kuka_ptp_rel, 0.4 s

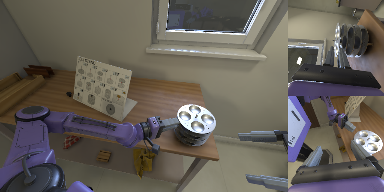R joints 139 82 59 128 129 74 -84, 364 -141 1091, -5 83 -56, 98 14 12, 94. L joints 69 70 88 140 -32 33 -7, 470 64 975, 73 -68 -11, -2 14 -99, 16. Torso joints 689. Base. Head 27 41. Camera 125 38 1412, 67 34 -66, 45 -89 0

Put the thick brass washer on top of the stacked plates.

R: PTP_REL {A1 -0.03, A2 0.05, A3 -0.03, A4 -0.08, A5 -0.01, A6 0.10, A7 -0.14}
L: PTP_REL {A1 30.08, A2 5.11, A3 -24.82, A4 -4.67, A5 29.80, A6 -20.24, A7 -18.38}
L: GRIP(41.4)
